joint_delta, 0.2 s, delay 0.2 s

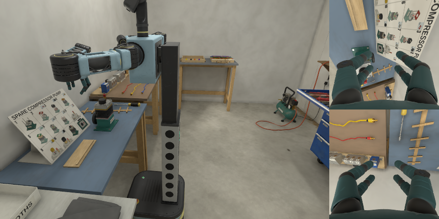R joints 79 106 -76 138 75 -80 -56, 369 -410 326, 32 -19 -93, 2 98 -19, 44, tips 19 -30 131, 19 30 131, -19 30 131, -19 -30 131. L joints 90 60 -87 138 -107 82 79, 403 146 323, 36 -10 -93, 93 1 36, 50, tips 19 33 131, 19 -33 131, -19 -33 131, -19 33 131. Torso joints 825. Base. Camera -204 1111 667, 11 -90 -42, -99 -12 0

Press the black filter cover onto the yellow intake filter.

done
